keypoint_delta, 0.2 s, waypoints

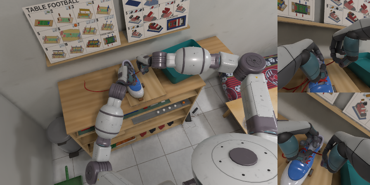R 17 893 752, -9 99 5, -45 -9 89, 0, tips 24 50 133, 28 65 136, 9 56 79. L -34 905 738, 51 69 51, 41 32 -85, 3, tips 24 -41 133, 26 -75 135, 9 -54 93. Base. Camera 1826, 0 84 54, 100 0 0

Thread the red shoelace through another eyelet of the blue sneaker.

R500500500502501496498500504t501508495i502493496m500500500 L507509507t500500501i500500500m500500500 B500500500
